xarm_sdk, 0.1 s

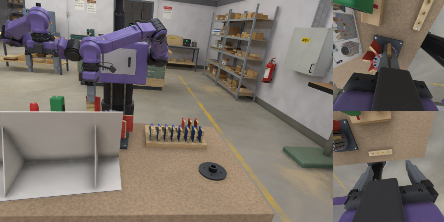R 369 -318 289, 0 0 -100, 0 -100 0, 94. L 472 -105 200, 0 0 -100, -100 5 0, 11. Base. Camera 1401 19 515, -91 21 -36, 18 98 10
right.set_servo_cartesian([369.5, -317.7, 289.1, -179.9, -0.2, 0.1])
right.set_gripper_position(850)
left.set_servo_cartesian([472.2, -105.2, 200.0, -180.0, 0.1, -93.0])
left.set_gripper_position(100)
base.move(0.0, 0.0, 0.0)

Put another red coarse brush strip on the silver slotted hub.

right.set_servo_cartesian([369.6, -317.7, 289.1, -179.9, -0.2, 0.1])
left.set_servo_cartesian([471.5, -104.8, 174.9, -179.9, 0.1, -93.0])
left.set_gripper_position(0)
